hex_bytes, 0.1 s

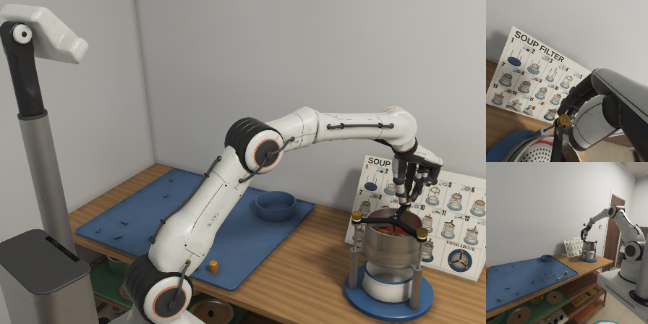R 435 763 1362, -1 100 0, 72 0 69, 18, tips 18 40 176, 33 78 178, 9 81 178, -15 61 79, -31 59 72. Base. Camera 1036, -2 42 91, 100 4 0

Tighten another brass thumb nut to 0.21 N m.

800800800800800800D9C7FF7EE8028028168027FE817805800800800800800800800800800
